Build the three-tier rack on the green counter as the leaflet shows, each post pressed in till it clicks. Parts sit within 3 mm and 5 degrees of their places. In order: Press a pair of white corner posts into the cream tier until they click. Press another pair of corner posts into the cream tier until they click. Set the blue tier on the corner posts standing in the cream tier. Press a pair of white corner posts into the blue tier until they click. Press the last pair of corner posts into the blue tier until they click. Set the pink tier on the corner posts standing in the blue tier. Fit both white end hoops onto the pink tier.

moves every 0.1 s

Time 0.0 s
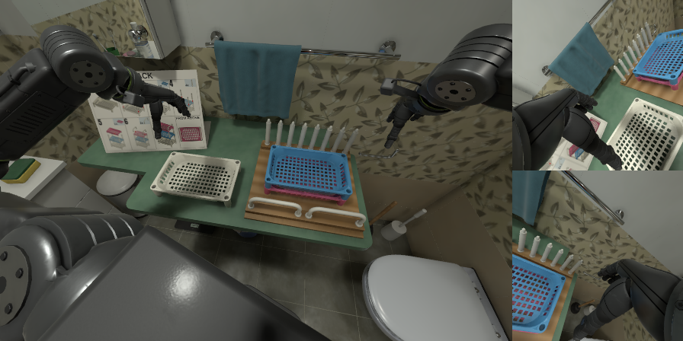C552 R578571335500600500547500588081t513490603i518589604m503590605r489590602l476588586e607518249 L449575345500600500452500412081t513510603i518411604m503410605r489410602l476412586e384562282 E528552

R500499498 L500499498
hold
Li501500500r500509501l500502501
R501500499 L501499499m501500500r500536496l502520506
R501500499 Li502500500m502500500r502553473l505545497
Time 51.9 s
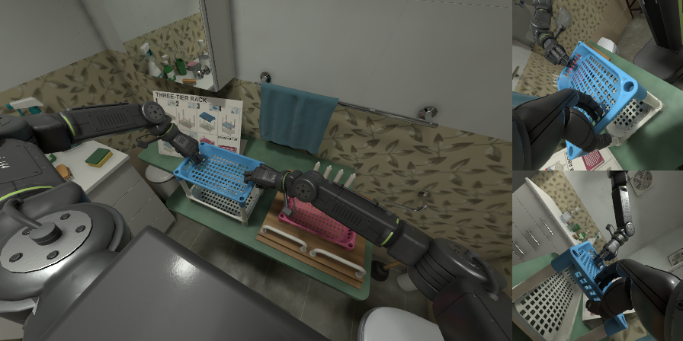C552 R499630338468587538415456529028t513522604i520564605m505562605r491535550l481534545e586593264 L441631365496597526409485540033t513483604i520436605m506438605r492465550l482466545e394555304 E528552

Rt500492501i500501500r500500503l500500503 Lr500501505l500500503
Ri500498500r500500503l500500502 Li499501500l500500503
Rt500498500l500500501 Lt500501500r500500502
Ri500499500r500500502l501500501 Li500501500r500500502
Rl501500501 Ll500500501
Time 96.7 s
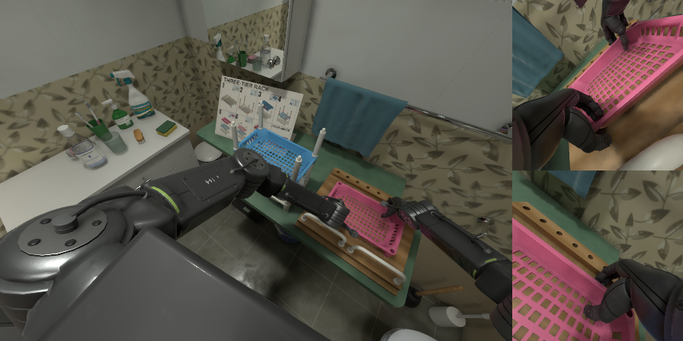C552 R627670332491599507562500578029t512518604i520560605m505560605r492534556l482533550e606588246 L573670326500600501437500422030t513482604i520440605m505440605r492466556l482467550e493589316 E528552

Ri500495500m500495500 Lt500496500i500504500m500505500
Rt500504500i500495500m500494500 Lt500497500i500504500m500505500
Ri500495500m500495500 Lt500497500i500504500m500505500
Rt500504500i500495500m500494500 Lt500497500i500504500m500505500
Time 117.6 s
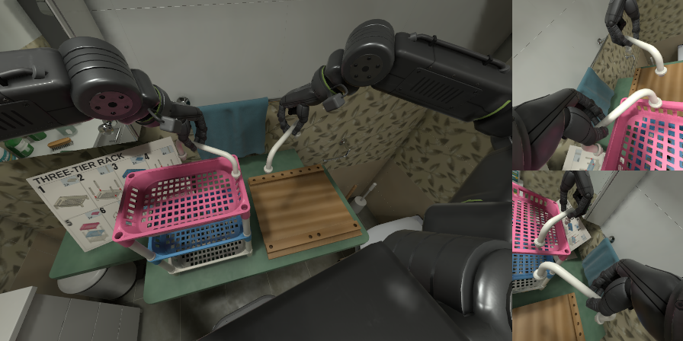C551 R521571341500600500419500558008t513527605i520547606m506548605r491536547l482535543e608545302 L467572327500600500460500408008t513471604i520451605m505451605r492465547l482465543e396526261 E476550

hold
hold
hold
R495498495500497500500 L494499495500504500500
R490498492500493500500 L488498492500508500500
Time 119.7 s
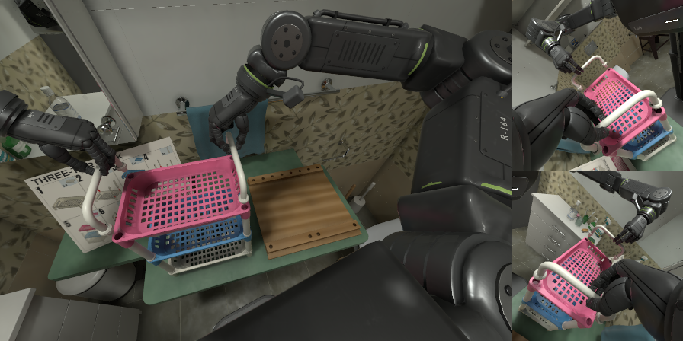C551 R488567321500600501403500475008t513527605i520547606m506548605r491536547l482535543e583533322 L428567305501600500403501475008t513472605i520452605m506452605r491464547l482465543e379540235 E475550

L500499498
R501500499
hold
Lt502487496i499505498m499505498
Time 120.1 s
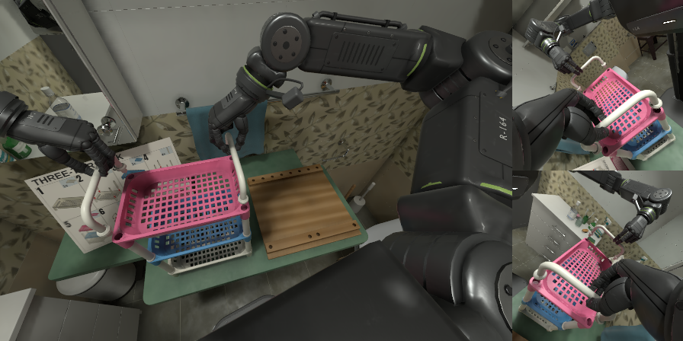C551 R488568321500600501403500475008t513527605i520547606m506548605r491536547l482535543e583533322 L428568305501600500403501475008t513472605i520452605m506452605r491464547l482465543e378541235 E475550

hold
R501500499
hold
L502499499
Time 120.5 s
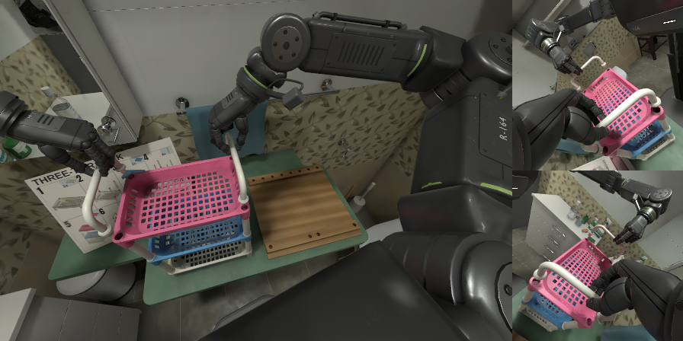C551 R488568321500600501403500475008t513527605i520547606m506548605r491536547l482535543e583534322 L428568305501600500403500475008t513472605i520451605m505451605r491464547l482465543e378541235 E475550

hold
R501499499
hold
L500500499
R500503499499500498500 L501504500500500501500
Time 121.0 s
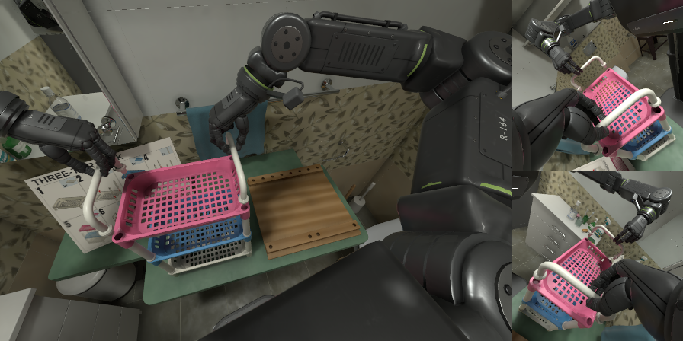C551 R488568321500600500403500475008t513527605i520547606m506548605r491536547l482535543e583534322 L428568305501600500403500475008t513472605i520451605m505451605r491464547l482465543e378541235 E475550

R500510499499502496500 L502511502500501502500e502497504
R500512500499503495500 L502513502500502502500e502495503
R500509500 L502509501
hold
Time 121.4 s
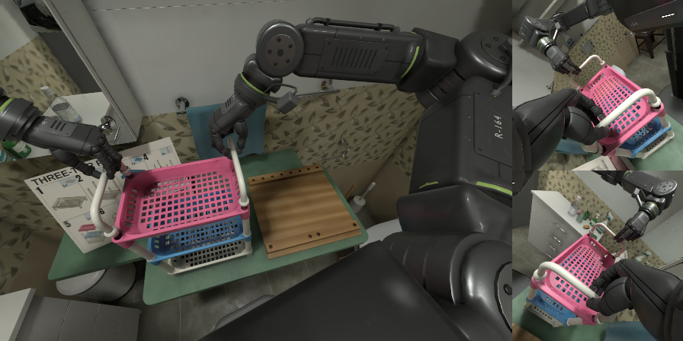C551 R488571321505600499403505478008t513527605i520547606m506548605r491536547l482535543e582534322 L428571306499600499403499477008t513472605i520451605m505451605r491464547l482465543e379539235 E475550

hold
hold
R501499498
R501500498 L500500499
R500501498 L500502499499500499500
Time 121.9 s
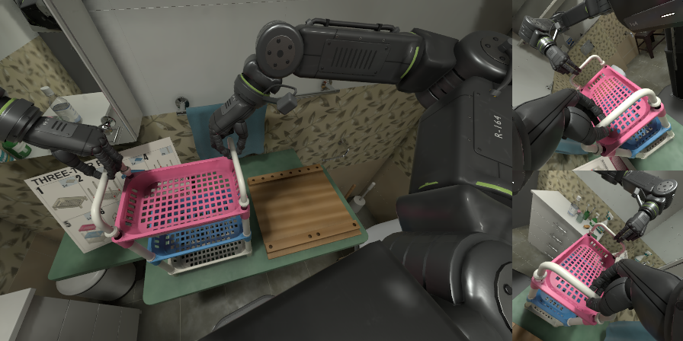C551 R488571321505600499403505478008t513527605i520547606m506548605r491536547l482535543e582534322 L428571306499600500403499477008t513472605i520451605m505451605r491464547l482465543e379539236 E475550

R500504498500500499500 L500504499
R500508498 L500508498
R501511498 L501510498
R501513499 L501513498
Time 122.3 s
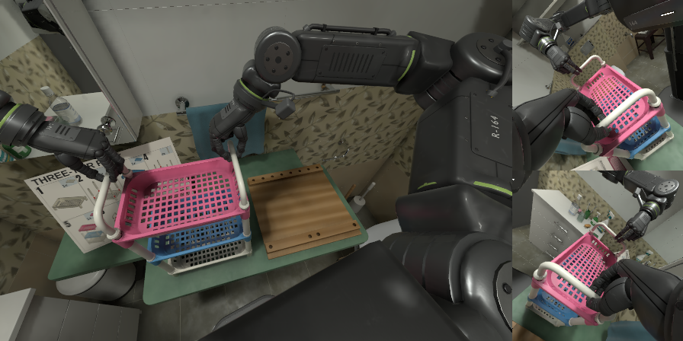C551 R488574321506600499403505478008t513527605i520547606m506548605r491536547l482535543e581534323 L428574306500600499403499477008t513472605i520451605m505451605r491464547l482465543e379541236 E475550

R501511499 L501511499
hold
hold
hold
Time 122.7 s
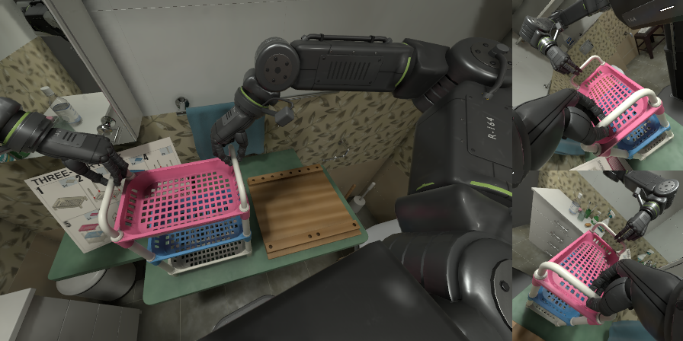C551 R488577321506600499403505478008t513527605i520547606m505548605r491536547l482535543e582536323 L428577306500600499403499477008t513472605i520451605m505451605r491464547l482465543e378542236 E475550

Rt501509498i499494498m499497499 Lt500491497i499505498m500504498
Rt500503499i500498499m500499499 Lt500497499i500502499m500501499
Rt500499500i500501500m500501500 Lt500501500i500499500m500499500
Ri500501500m500502500 Lt500501500i500499500m500499500
Rt500498500i500502500m500502500 Lt500502500i500498500m500498500
Rt501498500i500502500m500503500 Lt500502500i500497500m500497500
Rt500495500i499507500m500505500r500499501l500500501 Lt500505500i500494500m500494500r500501501l500500501
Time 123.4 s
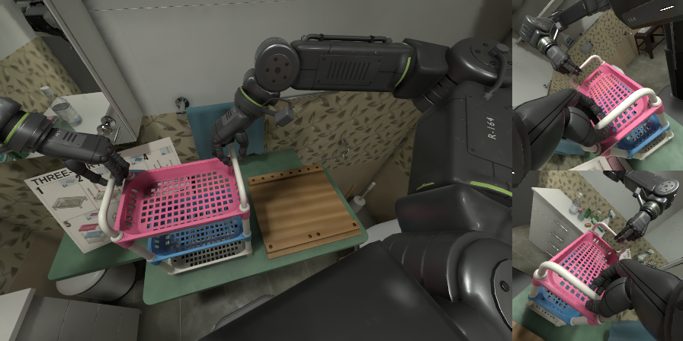C551 R488577321506600499403505478014t513524605i520550606m505552605r491536547l482535543e582536323 L428577306500600499403499477014t513475605i520448605m505448605r491464547l482465543e378542236 E475550

Rt500491499i500512499m500510500l501498502 Lt500510500i500490500m500489500r500501504l501502502
Rt500488499i500514499m500513500r500499505l500498504 Lt500511500i500488500m500488500r500501503l500501504
Rt500492500i500510500r500499504l500499503 Lm500491500r501502503l500501503
Lr500501504
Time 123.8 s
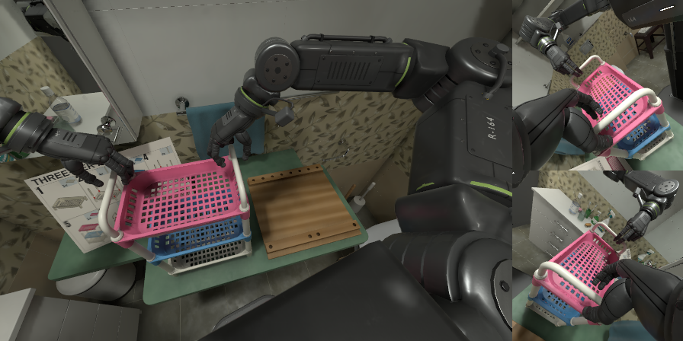C551 R488577321506600499403505478039t513513604i520565605m505565605r492534551l482533546e582536323 L428577306500600499403499477038t513486605i520435605m505435605r492466551l482467547e378542235 E475550

Rr500500502l500500501 Ll500500501
Rl500500501 Lr500499503l501500501
Rr500500502 Lr500500502l501500501
R501498499r500500502l501500501 L501498498t499500500l500500501
R501490499l501500501 L501490498l500500501
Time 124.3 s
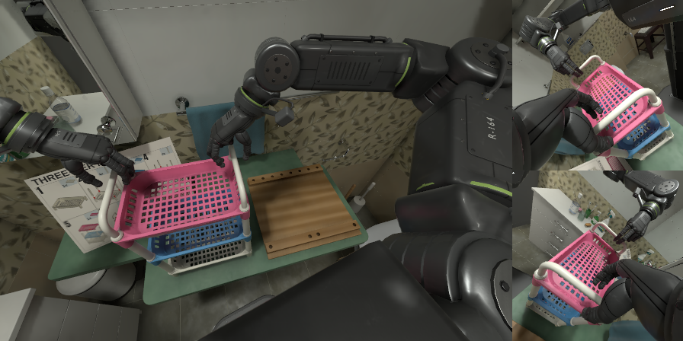C551 R488577321506600499403505478041t513512605i520566606m505566605r492534554l482533548e582536323 L428577306500600499403499477040t513487605i520435605m505434605r492466555l482467548e378542235 E475550

R501479498r500500502l500500501 L501478498l500500501e503488503
R501464496l500500501 L501463497l500500501e505477501
R503453492l500500501 L503453492e506468496
R508451482 L509452481l501500501e505468490
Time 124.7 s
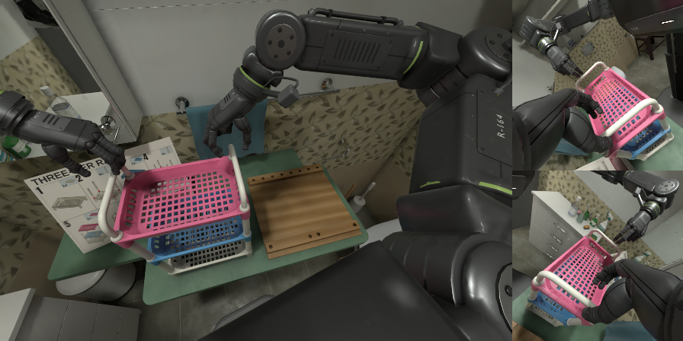C551 R488566320506600499403505478041t513513605i520566606m505566605r492534556l482533549e581532322 L429566305500600499403499477040t512487605i520435605m505434605r492466555l482467549e380535235 E475550

R513456472l500500501 L513457471e502476483
R514467469 L514467469e500486484
R512477474 L511477474e500492488
R507487485 L507487485
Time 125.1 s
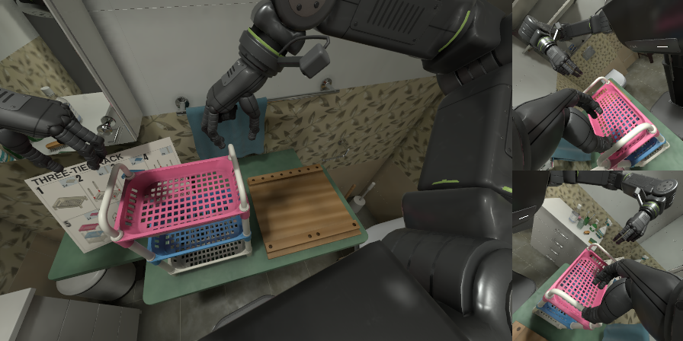C550 R492553311505600500403505478041t513513605i520566606m505566605r492534556l482533550e584527319 L433553296499600499403499476040t512487605i520435605m505434605r492466556l482467550e380528229 E475550

hold
hold
R500500499
hold
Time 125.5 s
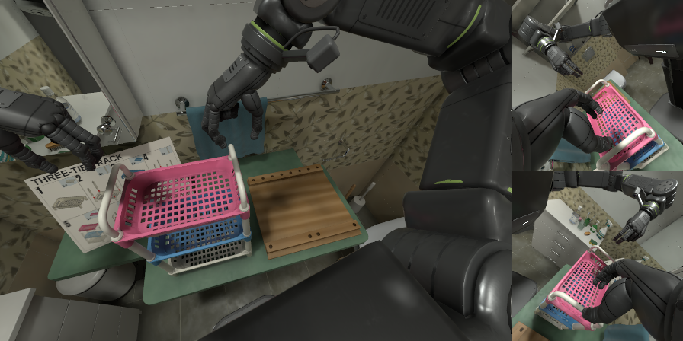C551 R493552310506600499403505478041t513513605i520566606m505566605r492534556l482533550e584526318 L433552295500600499403499477040t512487605i520435605m505434605r492466556l482467550e380528228 E475550

hold
R501499498
R501499499 L501499498
R501499499
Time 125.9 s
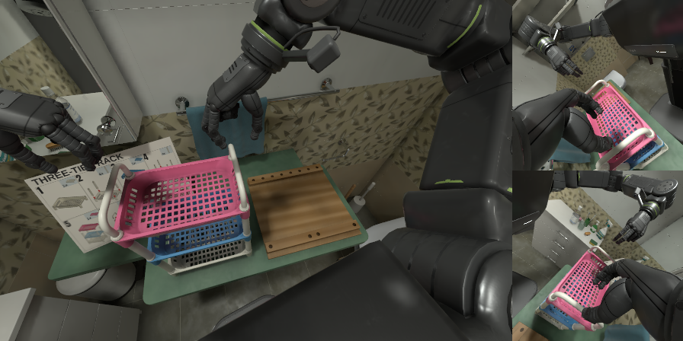C550 R493552310506600499403505478041t513513605i520566606m505566605r492534556l482533550e584526318 L433552295500600499403499477040t512487605i520435605m505434605r492466556l482467550e380528228 E475550

hold
hold
hold
hold
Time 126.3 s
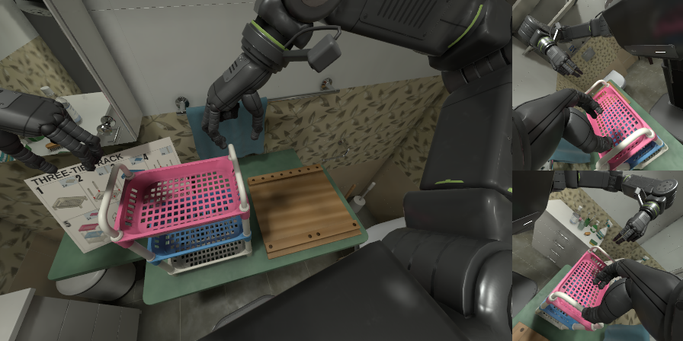C551 R493551309506600499403505478041t513513605i520566606m505566605r492534556l482533550e584526318 L434552294500600499403499477040t512487605i520435605m505434605r492466556l482467550e380528228 E475550

hold
hold
hold
hold
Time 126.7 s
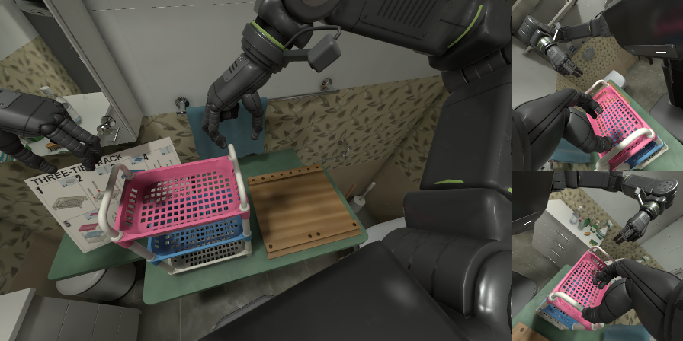C551 R493551309506600499403505478041t513513605i520566606m505566605r492534556l482533550e584526318 L434552294500600499403499477040t512487605i520435605m505434605r492466556l482467550e380528228 E475550

done
